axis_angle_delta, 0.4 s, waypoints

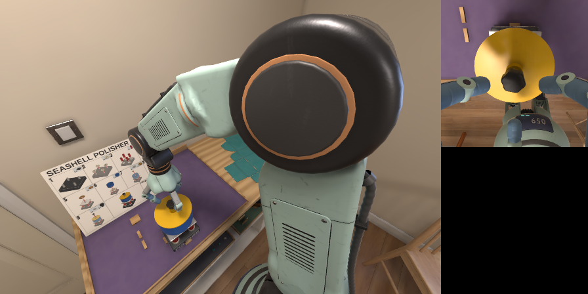R 376 77 1088, -1 1 -100, -49 -87 -1, 60, tips 0 -38 140, 33 19 139, -33 19 140. Base. Camera 35 154 1571, 58 -50 -64, -65 -76 0

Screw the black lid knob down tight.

position: -2.2 -0.3 7.4; rotation: -0.88 -0.48 0.00 1.0; thumb: 0.0 0.0 0.0; index: 0.0 0.0 0.0; middle: 0.0 0.0 0.0
base: 0.0 0.0 0.0
